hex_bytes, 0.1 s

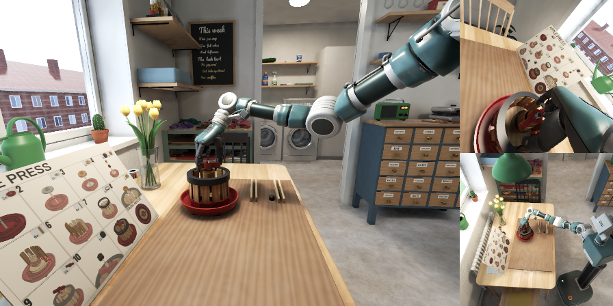R -74 218 729, -1 100 -1, -80 -1 -61, 48, tips 15 4 124, 15 89 126, 7 44 74, -10 40 66, -22 40 59. Base. Camera 1136, 0 24 97, 100 1 0

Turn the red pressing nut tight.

7B07C67F3800800800806800800800800800800800800800800800800800800800800800800
